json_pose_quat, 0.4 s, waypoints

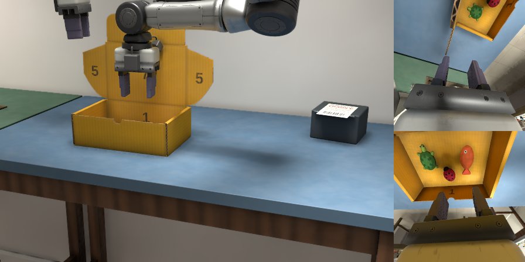R 367 -10 137, 0 0 -100, 14 -99 0, 52. L 442 193 257, 0 -8 -100, -98 -21 2, 40. Base. Camera -712 -551 413, 90 33 -30, 34 -94 0
{"right": {"position": [0.367, -0.010, 0.137], "rotation": [0.002, -0.998, -0.068, 0.002], "gripper": 0.052}, "left": {"position": [0.442, 0.193, 0.257], "rotation": [0.032, 0.776, -0.629, 0.027], "gripper": 0.040}, "base": [0.000, 0.000, 0.000]}

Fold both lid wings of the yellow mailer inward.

{"right": {"position": [0.395, -0.105, 0.196], "rotation": [0.003, -0.958, -0.286, 0.003]}, "left": {"position": [0.469, 0.194, 0.261], "rotation": [0.065, 0.712, -0.696, 0.060]}}
